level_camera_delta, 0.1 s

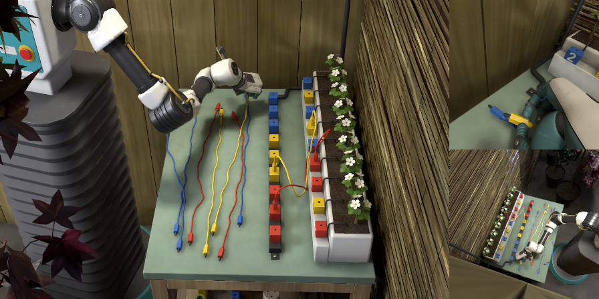R 32 1190 1692, -14 91 40, 94 -1 35, 2, tips 17 34 108, 19 57 108, 7 45 63, -10 43 56, -22 41 51. Base. Camera 1242, -2 65 76, 100 4 0

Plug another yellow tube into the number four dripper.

R517484490486493487498t503525482i505479484m500500500r500500500l500500500 B500500500
